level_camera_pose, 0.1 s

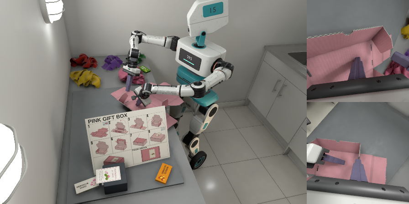R -127 936 1282, -16 93 -32, -73 10 68, 0. L -53 1023 1229, -25 86 45, -62 -49 61, 0. Base. Camera 1932, 4 63 78, 100 -6 0
R468734571484593468427510568000 L487756557475586545438451561000 B500500500

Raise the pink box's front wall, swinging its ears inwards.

R476732578489596473427511568000 L487759557476586544437452561000
